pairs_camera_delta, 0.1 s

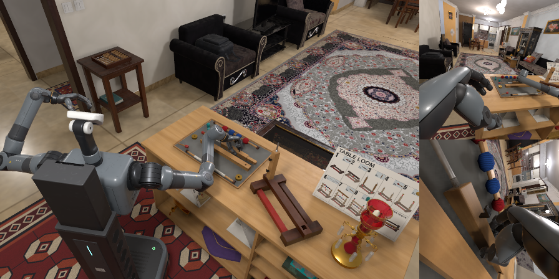R 174 75 1724, 42 87 25, 66 -49 58, 24, tips 16 25 123, 25 66 125, 6 66 125, -13 40 60. L -666 -158 1460, 66 73 20, -58 65 -49, 55, tips 17 -11 124, 27 -83 125, 6 -83 125, -16 -83 121. Base. Camera 1223, 2 -75 -66

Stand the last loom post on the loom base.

R: position x=+1 y=-17 z=-18 rotation rx=+0.5 ry=+0.1 rz=-0.1 grip=-15 thumb thumb_x=+4 thumb_y=+28 thumb_z=-10 index index_x=-1 index_y=-16 index_z=-5 middle middle_x=+0 middle_y=-14 middle_z=-5 ring ring_x=+0 ring_y=+1 ring_z=-2 | L: position x=+0 y=+0 z=+0 grip=+1 thumb thumb_x=+0 thumb_y=+0 thumb_z=+0 index index_x=+0 index_y=+0 index_z=+0 middle middle_x=+0 middle_y=-1 middle_z=+0 ring ring_x=+0 ring_y=-1 ring_z=+0 | base forward=+0 left=+0 turn_left=+0.0
